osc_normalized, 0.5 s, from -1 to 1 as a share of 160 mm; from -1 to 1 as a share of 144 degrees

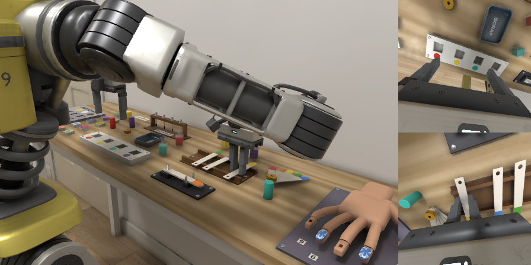R 399 -233 28, 0 0 -100, 15 99 0, 17. L 341 199 118, 0 0 -100, 0 -100 0, 110. Base. Camera -247 -576 377, 76 56 -33, 59 -81 1

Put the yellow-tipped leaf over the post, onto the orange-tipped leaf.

[-0.070, 0.082, 0.173, 0.000, 0.000, -0.076, 0.74, 0.000, 0.000, 0.000, 0.000, 0.000, 0.000, -1.00, 0.000, 0.000, 0.000]
